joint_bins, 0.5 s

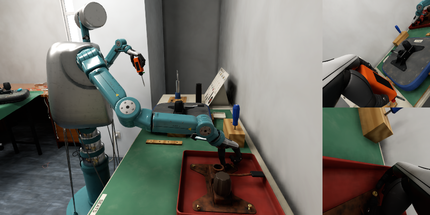R joints 27 48 -2 54 53 -41 -38, 513 -640 17, 5 -31 -95, 100 6 3, 11, tips 17 28 106, 17 66 108, 6 44 74. L joints 40 61 -1 131 88 -83 4, 416 253 347, 15 -15 -98, -69 69 -21, 36, tips 16 -22 124, 21 -73 126, 4 -74 125. Torso joints 299. Base. Camera 28 -1122 492, 35 88 -32, 92 -39 -5

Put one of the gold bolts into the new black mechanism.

129 128 128 127 128 128 127 14 129 132 129 129 124 128 128 128 128 128 128 128 128 128 128 128 56 128 128 128 128 128 128 128 128 128 128 128 128 128
